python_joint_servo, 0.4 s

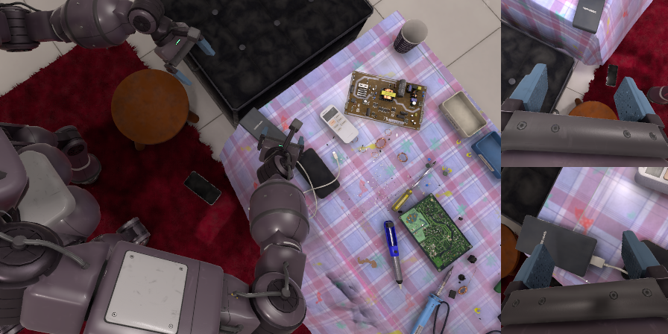R joints 90 71 -84 91 17 -13 -120, 760 -248 63, 52 41 -75, 62 -79 -1, 90. L joints 58 27 -18 105 50 -67 143, 681 30 151, 21 -68 -70, -95 -30 1, 90. Torso joints 12. Camera 563 -362 1058, 8 10 -99, 80 -59 0
right.servo_j([1.568, 1.230, -1.473, 1.589, 0.293, -0.230, -2.089])
right.gripper.move(0.090)
left.servo_j([1.016, 0.479, -0.316, 1.837, 0.872, -1.175, 2.504])
left.gripper.move(0.090)
torso.move(0.012)

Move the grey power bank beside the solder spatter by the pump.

right.servo_j([1.366, 1.156, -1.185, 1.657, 0.176, -0.555, -1.913])
left.servo_j([1.015, 0.478, -0.317, 1.833, 0.874, -1.174, 2.501])
torso.move(0.013)
